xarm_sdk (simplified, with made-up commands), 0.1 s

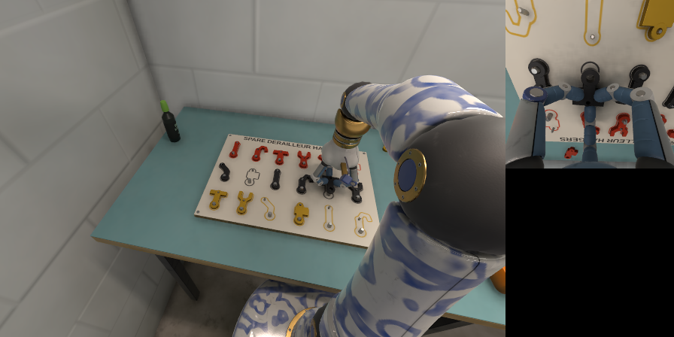R 420 -65 1011, 0 0 -100, 62 78 0, 18, tips 0 -18 132, 13 8 132, -15 9 132. Base. Camera 19 151 1509, 67 0 -74, -1 -100 0
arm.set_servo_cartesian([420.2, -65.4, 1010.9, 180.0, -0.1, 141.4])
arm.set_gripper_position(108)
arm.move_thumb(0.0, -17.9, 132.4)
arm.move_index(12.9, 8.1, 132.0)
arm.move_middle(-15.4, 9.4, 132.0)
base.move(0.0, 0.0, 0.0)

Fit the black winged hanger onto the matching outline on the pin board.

arm.set_servo_cartesian([420.3, -65.0, 1005.7, 180.0, -0.1, 142.2])
arm.set_gripper_position(20)
arm.move_thumb(0.0, -10.5, 128.0)
arm.move_index(4.3, 1.6, 125.3)
arm.move_middle(-6.6, 4.3, 126.7)
base.move(0.0, -0.1, 0.0)
